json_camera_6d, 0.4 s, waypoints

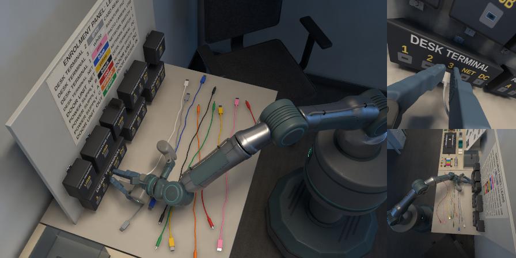R -255 152 1345, -84 -18 51, 41 -83 39, 14. Base. Camera 1254, -1 -57 -82
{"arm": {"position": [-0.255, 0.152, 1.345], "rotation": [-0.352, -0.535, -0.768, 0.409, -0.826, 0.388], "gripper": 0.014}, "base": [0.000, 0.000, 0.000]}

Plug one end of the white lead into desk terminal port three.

{"arm": {"position": [-0.265, 0.148, 1.349], "rotation": [-0.343, -0.536, -0.771, 0.412, -0.824, 0.389], "gripper": 0.000}, "base": [0.000, 0.000, -0.001]}
